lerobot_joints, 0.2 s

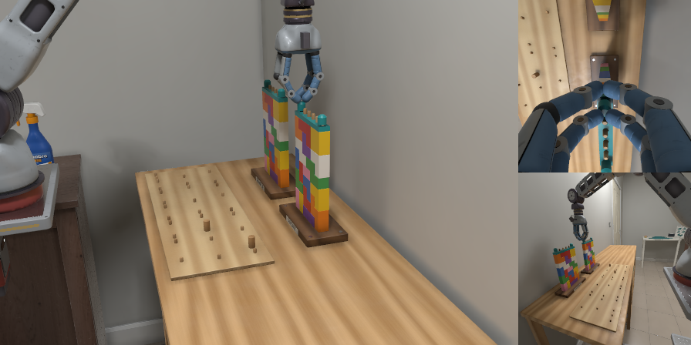R joints 8 35 75 0 70 -7, 897 -88 1117, 0 0 -100, 100 -1 0, 0, tips 18 -7 146, 18 5 146, -18 8 147, -18 -9 147. Torso joints 453. Camera 499 -1220 1386, 24 91 -35, 96 -27 -4
{"j1.pos": 7.8, "j2.pos": 34.7, "j3.pos": 75.1, "j4.pos": -0.3, "j5.pos": 70.1, "j6.pos": -7.4, "grip.pos": 0, "thumb_x.pos": 18.4, "thumb_y.pos": -7.4, "thumb_z.pos": 145.9, "index_x.pos": 18.4, "index_y.pos": 5.5, "index_z.pos": 145.9, "middle_x.pos": -18.4, "middle_y.pos": 8.0, "middle_z.pos": 146.8, "ring_x.pos": -18.4, "ring_y.pos": -9.4, "ring_z.pos": 147.1, "t1.pos": 452.5}

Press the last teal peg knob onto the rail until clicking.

{"j1.pos": 8.0, "j2.pos": 34.3, "j3.pos": 74.5, "j4.pos": 0.3, "j5.pos": 71.2, "j6.pos": -7.9, "grip.pos": 0, "thumb_x.pos": 18.5, "thumb_y.pos": -5.1, "thumb_z.pos": 144.8, "index_x.pos": 18.4, "index_y.pos": 1.7, "index_z.pos": 144.2, "middle_x.pos": -18.4, "middle_y.pos": 1.4, "middle_z.pos": 144.5, "ring_x.pos": -18.4, "ring_y.pos": -2.0, "ring_z.pos": 144.7, "t1.pos": 452.6}
